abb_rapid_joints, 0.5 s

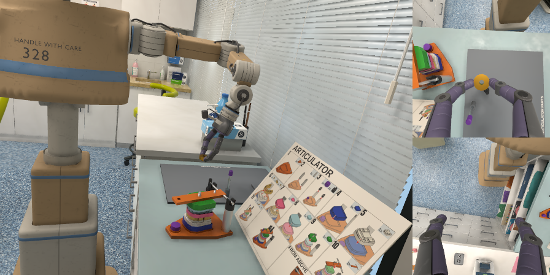R joints 142 28 -98 117 -84 48 88, 285 -196 424, 0 0 -100, 0 100 0, 126, tips 0 -74 146, 0 74 147. L joints 82 90 -94 105 -73 18 103, 245 457 151, -2 -38 -93, -100 3 1, 24, tips 0 21 145, 0 -19 146. Torso joints 675. Base. Camera 1107 102 509, -88 36 -30, 33 93 15
T_ROB_R: MoveAbsJ [142.3,28.1,-98.3,117.1,-84.0,48.5,88.3], vmax, fine, tool0;
T_ROB_R: g_MoveTo 126.1;
T_ROB_R: Set_thumb [0.0,-74.4,146.1];
T_ROB_R: Set_index [0.0,73.6,146.7];
T_ROB_L: MoveAbsJ [82.1,90.2,-94.2,105.0,-73.4,18.5,103.4], vmax, fine, tool0;
T_ROB_L: g_MoveTo 24.0;
T_ROB_L: Set_thumb [0.0,21.3,145.4];
T_ROB_L: Set_index [0.0,-19.3,145.8];
Set_torso [674.6];
Set_base [0.0,0.0,0.0];

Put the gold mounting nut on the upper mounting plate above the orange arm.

T_ROB_R: MoveAbsJ [142.3,28.2,-98.2,117.3,-83.9,48.5,88.4], vmax, fine, tool0;
T_ROB_L: MoveAbsJ [84.8,78.7,-93.3,102.2,-65.6,12.5,137.8], vmax, fine, tool0;
T_ROB_L: g_MoveTo 9.5;
T_ROB_L: Set_thumb [0.0,11.5,142.2];
T_ROB_L: Set_index [0.0,-5.3,141.2];
